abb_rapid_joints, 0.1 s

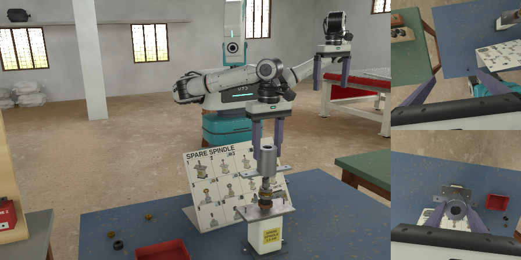R joints 102 16 -84 52 -86 105 39, 588 -147 341, 0 0 -100, -2 -100 0, 60. L joints 144 58 -103 104 -53 115 -130, 342 300 478, 0 0 -100, 0 -100 0, 128. Torso joints 392. Base. Camera 1352 -633 689, -91 31 -29, 33 94 -4
T_ROB_R: MoveAbsJ [102.4,16.0,-84.3,52.4,-86.0,104.5,38.6], vmax, fine, tool0;
T_ROB_R: g_MoveTo 59.7;
T_ROB_L: MoveAbsJ [144.3,58.4,-103.3,103.7,-53.4,115.0,-129.8], vmax, fine, tool0;
T_ROB_L: g_MoveTo 128.0;
Set_torso [391.9];
Set_base [0.0,0.0,0.0];

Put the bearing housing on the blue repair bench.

T_ROB_R: MoveAbsJ [103.0,16.9,-84.0,53.6,-85.7,105.2,38.9], vmax, fine, tool0;
T_ROB_R: g_MoveTo 49.7;
T_ROB_L: MoveAbsJ [144.3,58.5,-103.3,103.8,-53.3,115.0,-129.7], vmax, fine, tool0;
Set_base [-0.1,0.1,0.0];
